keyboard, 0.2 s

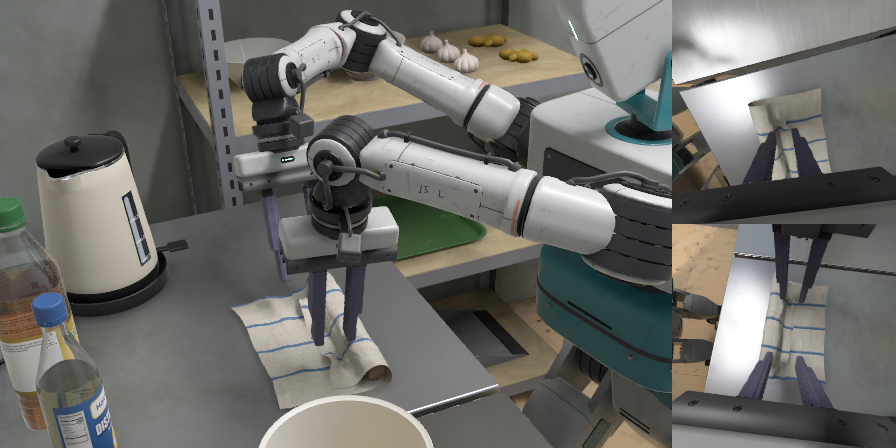R -77 586 959, 11 94 -32, -95 0 -31, 42. L -33 598 827, -9 99 13, -97 -5 -26, 29. Base. Camera 651, -2 48 88, 100 5 0

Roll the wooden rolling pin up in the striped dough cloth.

R> d7 r21 w31 z20 L> a3 r11 s3 k6 e5 j3 z3
